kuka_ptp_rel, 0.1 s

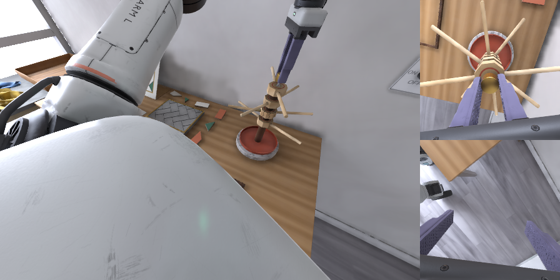R joints 95 42 -72 95 96 -111 -13, 471 -215 290, 0 0 -100, 93 -37 0, 128. L joints 124 26 -126 52 -55 95 152, 581 290 343, -1 0 -100, 71 70 -1, 29. Torso joints 391. Base. Head 53 49. Camera 118 63 557, 40 53 -75, 80 -61 0

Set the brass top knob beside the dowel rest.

R: PTP_REL {A1 0.04, A2 -0.14, A3 -0.03, A4 -0.08, A5 -0.01, A6 -0.03, A7 0.07}
L: PTP_REL {A1 1.19, A2 1.46, A3 0.09, A4 2.17, A5 -0.22, A6 0.21, A7 -0.43}
L: GRIP(0.0)
